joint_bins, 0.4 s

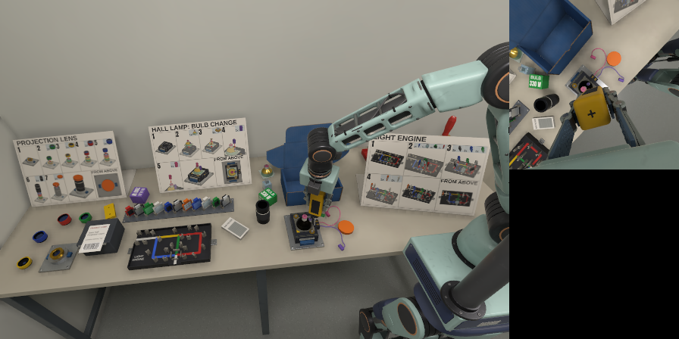R joints -59 22 9 107 -19 55 113, 261 389 208, 17 -11 -98, -56 -83 0, 42. Torso joints 440. Base. Camera -296 610 896, 73 -3 -68, -10 -99 -5

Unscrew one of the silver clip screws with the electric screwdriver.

128 133 127 128 127 123 129 61 128 128 128 128
